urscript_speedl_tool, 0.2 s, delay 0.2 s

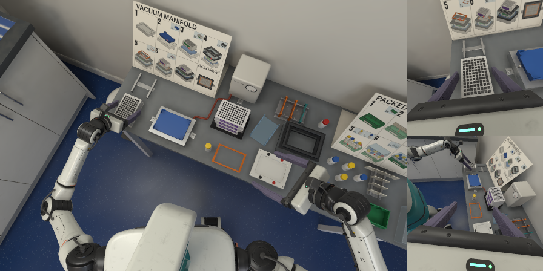R 200 820 123, -56 70 45, 63 0 78, 110. L -331 1092 435, 28 71 65, 92 0 -40, 100. Base. Camera 1136, 0 96 27, 100 0 0

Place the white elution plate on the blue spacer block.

speedl(in_tool([0.000, 0.000, 0.000, 0.00, 0.00, 0.00]), a=5) # right
rq_move(37) # right
speedl(in_tool([0.000, -0.002, -0.002, 0.03, 0.00, -0.03]), a=5) # left
rq_move(98) # left
set_base([0.000, 0.000, 0.00])
